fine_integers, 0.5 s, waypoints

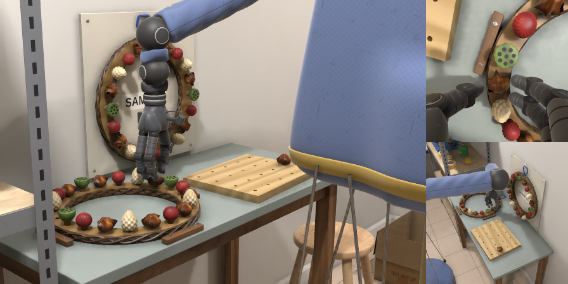R 731 -43 70, 0 0 -100, -32 95 0, 39, tips 0 -32 177, 15 30 178, -15 30 178. Base. Camera -429 1027 546, 65 -72 -25, -74 -67 0
73144,-4303,7002,-5033,31008,40,3940,0,-3158,17694,1517,3030,17809,-1517,3034,17846,0,0,0

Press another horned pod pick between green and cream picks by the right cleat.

73969,-6847,7496,-5036,31024,31,3997,0,-3232,17693,1517,3021,17807,-1517,3029,17844,-1,3,4
